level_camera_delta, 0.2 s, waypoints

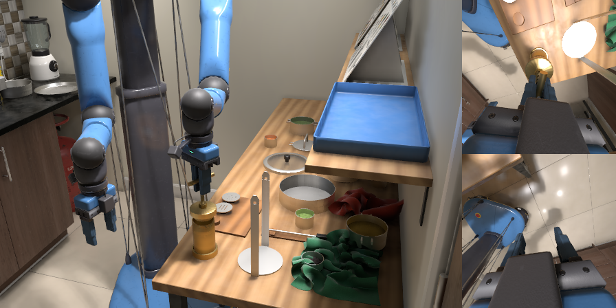R -345 636 949, 0 100 0, -50 0 -87, 59. L -87 538 999, 0 100 0, 67 0 -74, 15. Base. Camera 740, -1 41 91, 100 2 0

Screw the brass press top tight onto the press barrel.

R500500500 L499502502500500500485 B500500500
